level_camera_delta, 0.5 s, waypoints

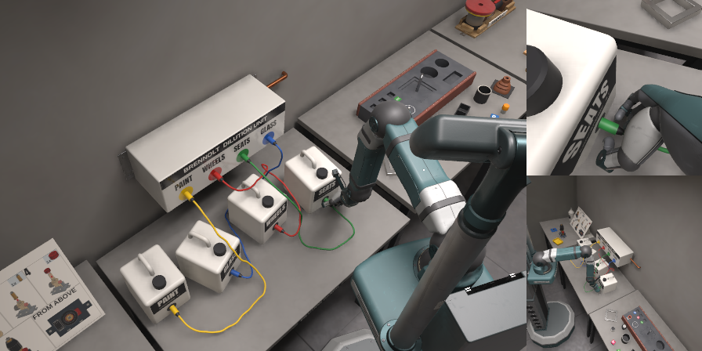R 231 1430 973, -67 74 8, 66 54 52, 19, tips 16 23 107, 17 70 108, 6 44 69. Base. Camera 1469, 0 79 61, 100 0 0

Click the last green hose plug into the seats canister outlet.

R500499500500500500498t500501499i499499499m500500505 B500500500
